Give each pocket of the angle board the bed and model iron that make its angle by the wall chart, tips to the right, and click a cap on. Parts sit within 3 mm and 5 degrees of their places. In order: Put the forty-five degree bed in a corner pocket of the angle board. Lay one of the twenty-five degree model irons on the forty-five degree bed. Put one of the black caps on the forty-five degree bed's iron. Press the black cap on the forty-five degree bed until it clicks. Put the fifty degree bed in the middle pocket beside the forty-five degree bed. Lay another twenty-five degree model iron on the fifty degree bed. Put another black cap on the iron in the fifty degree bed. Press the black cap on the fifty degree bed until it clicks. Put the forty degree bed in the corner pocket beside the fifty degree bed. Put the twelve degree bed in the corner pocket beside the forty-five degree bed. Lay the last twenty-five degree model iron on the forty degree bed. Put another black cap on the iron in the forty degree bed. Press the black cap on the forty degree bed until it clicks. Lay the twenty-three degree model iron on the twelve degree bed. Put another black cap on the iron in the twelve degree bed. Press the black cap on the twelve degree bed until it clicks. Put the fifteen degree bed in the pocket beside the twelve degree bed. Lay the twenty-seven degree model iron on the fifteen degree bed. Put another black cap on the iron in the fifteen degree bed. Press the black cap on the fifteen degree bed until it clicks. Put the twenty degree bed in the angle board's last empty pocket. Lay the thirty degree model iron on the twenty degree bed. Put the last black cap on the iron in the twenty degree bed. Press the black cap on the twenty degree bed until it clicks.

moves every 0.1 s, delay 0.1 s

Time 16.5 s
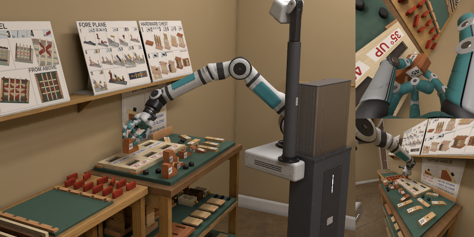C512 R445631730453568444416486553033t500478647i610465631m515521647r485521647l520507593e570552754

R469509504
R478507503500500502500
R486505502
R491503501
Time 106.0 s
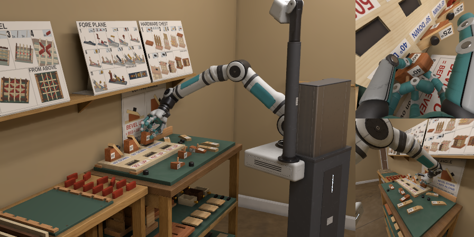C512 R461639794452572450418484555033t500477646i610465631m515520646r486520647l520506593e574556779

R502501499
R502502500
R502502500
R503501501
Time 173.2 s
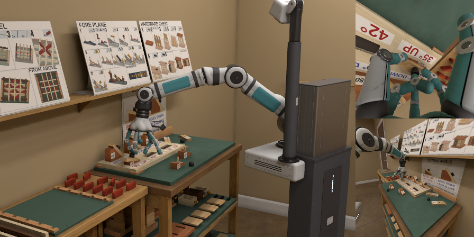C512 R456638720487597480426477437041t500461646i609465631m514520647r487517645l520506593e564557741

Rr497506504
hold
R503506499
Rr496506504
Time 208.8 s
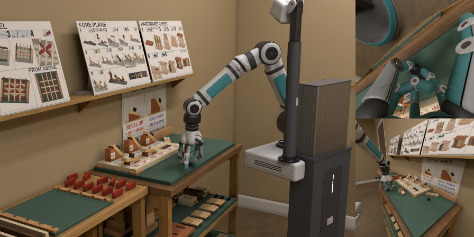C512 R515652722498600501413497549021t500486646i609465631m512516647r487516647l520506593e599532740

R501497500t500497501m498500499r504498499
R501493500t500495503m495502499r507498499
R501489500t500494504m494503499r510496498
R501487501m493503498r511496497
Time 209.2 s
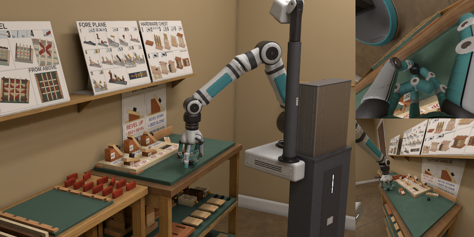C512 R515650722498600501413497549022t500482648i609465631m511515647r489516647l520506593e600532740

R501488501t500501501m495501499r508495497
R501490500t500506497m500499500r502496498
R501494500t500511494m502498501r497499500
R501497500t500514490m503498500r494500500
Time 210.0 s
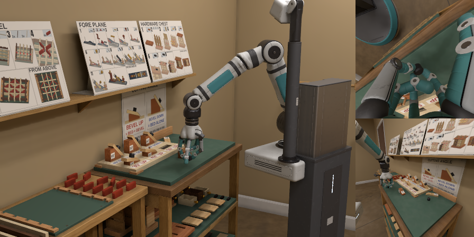C512 R515645722498600501413497549022t500491641i609465631m515521649r484514646l520506593e602531740

R500498501t500498504m496483493r506501501
R495497505499500501500t500498504m494486493
R489496509498501502500
R479495515497501505500
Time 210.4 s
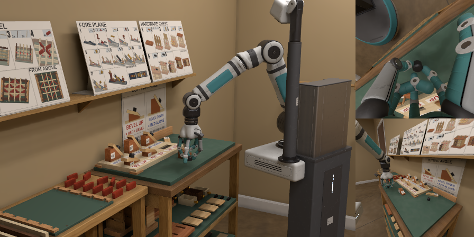C512 R514645723497600500413497549023t500483647i609465631m518513648r487515647l520506593e602531740

R471493521496500507500
R464493527495500508500
R459492530494501509500
R456491532494501510500
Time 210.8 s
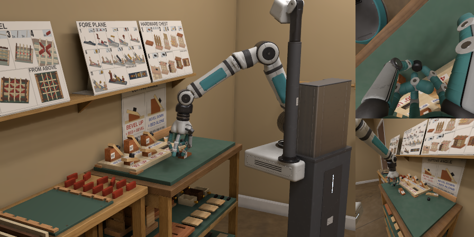C512 R500642732487599494414492550023t500482648i609465631m518513647r488515647l520506593e598532743

R457491532494501511500
R459492530494500510500
R462493527494500509500
R469494523496501508500
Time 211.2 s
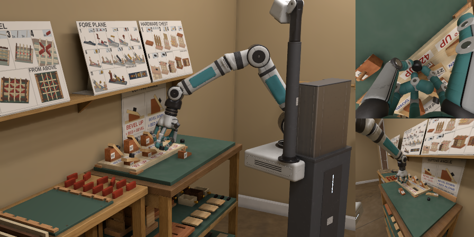C512 R481639745474595485416486552023t500482648i609465631m517513647r488515647l520506593e591536749

R477494518497501507500
R485495511498500505500
R490497507498500503500
R495499504
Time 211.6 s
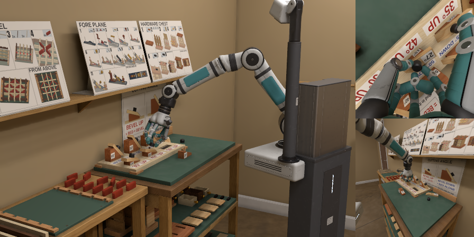C512 R471637751467592480417481553023t500482648i609465631m517513647r488515647l520506593e585539752

R498500502
R500499500500500501500
R500499500
R501499500
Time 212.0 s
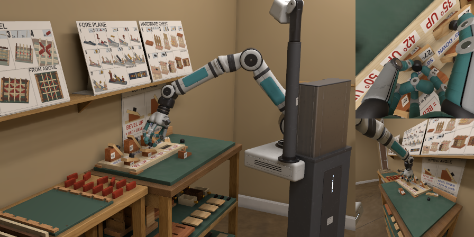C512 R469638752466592480418481553023t500482648i609465631m517513647r488515647l520506593e584540753

hold
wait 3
R507499496501500499500
R515500491502500498500
R524502485504500495500
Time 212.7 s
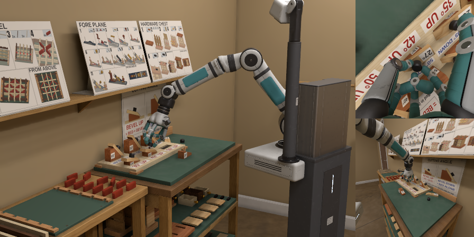C512 R470638752466592480418481553023t500482648i609465631m517513647r488515647l520506593e584539753

R532504480506500493500
R540505474507500491500
R545506471508500490500
R547506470508499489500
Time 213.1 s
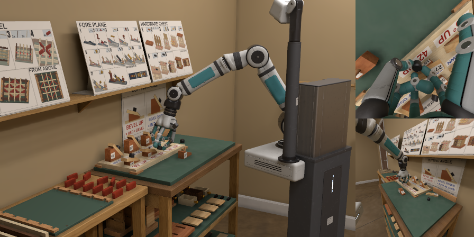C512 R483640744475596488416485552023t500482648i609465631m517513647r488515647l520506593e591535748

R546505470508499489500
R545505472507500490500
R542506474507500490500
R536508478506500491500
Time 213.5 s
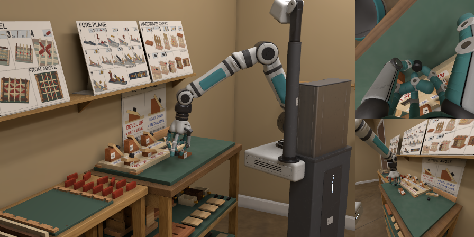C512 R502643732489599499414491550023t500482648i609465631m517513647r488515647l520506593e599532743

R528509482505500493500
R519508488504499495500
R511507493502499496500
R506504497
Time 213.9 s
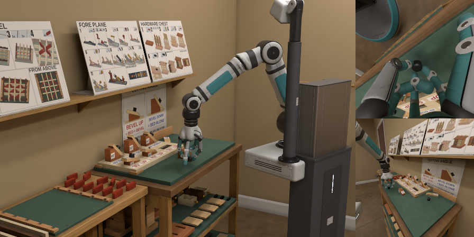C512 R515647724499600508413495549023t500482648i609465631m517513647r488515647l520506593e601531739

hold
hold
hold
R500503500
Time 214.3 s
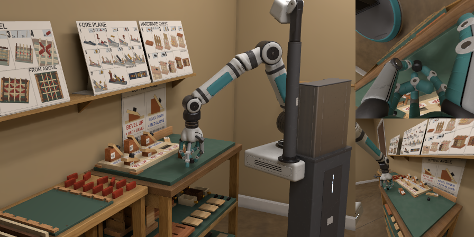C512 R516648723501600508413497549023t500482648i609465631m517513647r488515647l520506593e600531739

R500507500
R501508501
R501507501
R501504500
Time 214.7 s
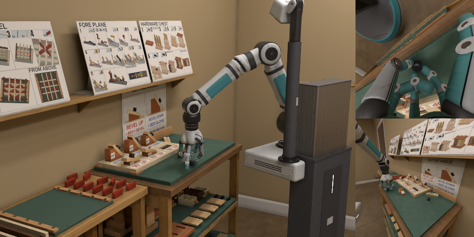C512 R516651723501600508413497549023t500482648i609465631m517513647r488515647l520506593e599532739

hold
hold
hold
Rt500491498m502503500r497505500
Rm503504500
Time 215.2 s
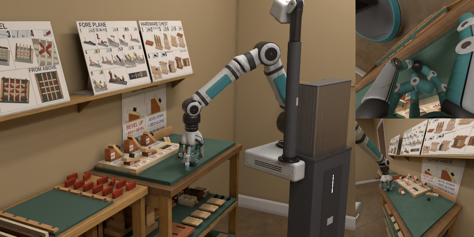C512 R516651723501600508413497549023t500482648i609465631m517513647r488515647l520506593e598532739

Rt500491498m504506500
Rt500488499m501504500
Rt500494500m497503500
Rt500499501m495502500
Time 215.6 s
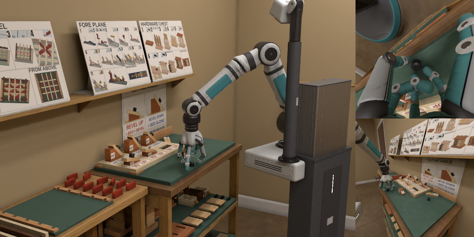C512 R516651723501600508413497549038t500469646i609465631m520518647r486519647l520506593e598532739

hold
Rt500503500m497501500
Rt500502500
hold
hold
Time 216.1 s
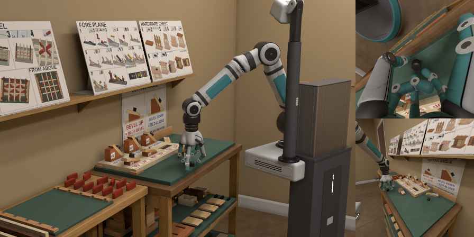C512 R516651723501600508413497549036t500471647i609465631m515520647r485520647l520506593e598532739

R501494501
R501488501500501501500
R501487500
R501490499499500501500
R499494498497500501500
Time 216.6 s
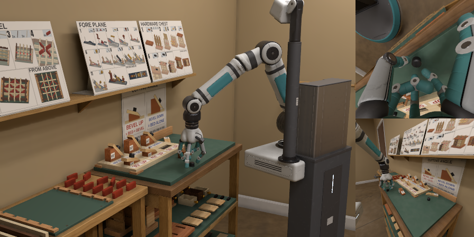C512 R516648723500600508413496549036t500471647i609465631m515520647r485520647l520506593e600531739

R498498498496500502500
R499500498497500502500
R500501498497500502500
hold
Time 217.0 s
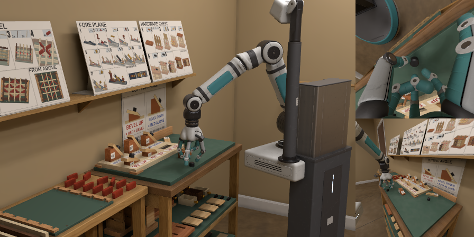C512 R515647722498600503413497549036t500471647i609465631m515520647r485520647l520506593e602531740

hold
hold
Rm496495500r504495500
hold
hold
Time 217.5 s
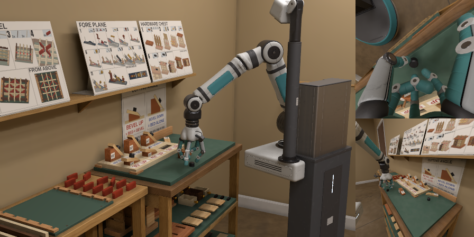C512 R515647722497600502413497550035t500471647i609465631m514519647r486519647l520506593e602531740

hold
hold
hold
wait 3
R501505500
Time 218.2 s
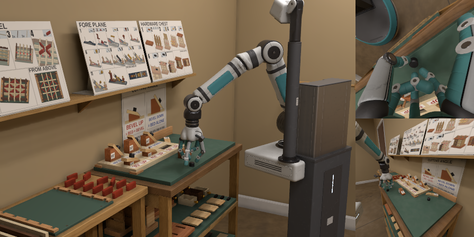C512 R515647722497600502413497549027t500471647i609465631m511515647r489515647l520506593e602531740

R501510500
R502511500499500499500
R503508499
hold
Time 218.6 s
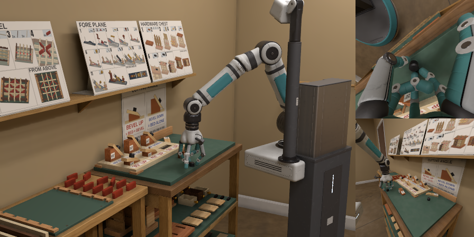C512 R515651722498600501413498550027t500471647i609465631m511515647r489515647l520506593e600532740

R502500500
hold
hold
Rt500510500
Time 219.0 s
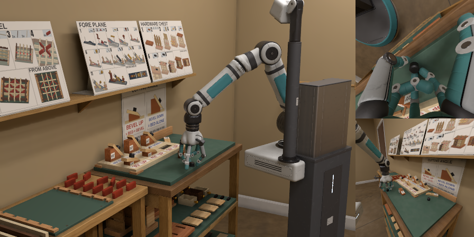C512 R516652721498600501413498550027t500471647i609465631m511515647r489515647l520506593e600532740

Rt500512500
Rt500511500
hold
Rt500506499
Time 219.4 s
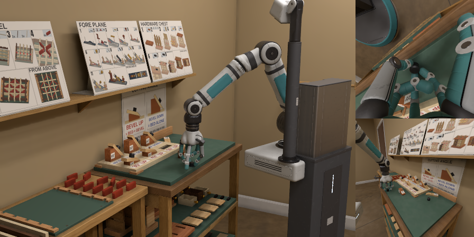C512 R516652721498600501413498550021t500481648i609465631m511516647r489515647l520506593e600532740

Rt500508497m500498499r500499499
Rt500509497m499497499
Rt500508496m499495498r501498498
Rt500507495m498493497r501497497
